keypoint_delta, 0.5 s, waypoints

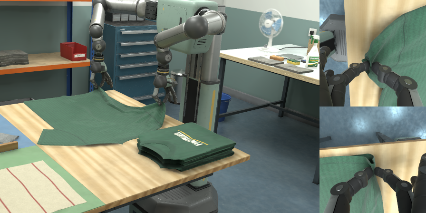R -303 683 2320, 0 100 1, 78 -1 62, 0, tips 0 -8 146, 23 87 141, 0 9 148, -23 78 145. L 55 646 1983, 1 100 -1, -77 0 -64, 0, tips 0 6 142, 23 -79 144, 0 -11 145, -23 -79 144. Base. Camera 733, 2 32 95, 100 -8 0

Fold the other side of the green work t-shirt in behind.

R498516498t500519490i500502499m500471484r500500500 L492535492500500501500500501t500487493i500500500m500516492r500500500 B500500500
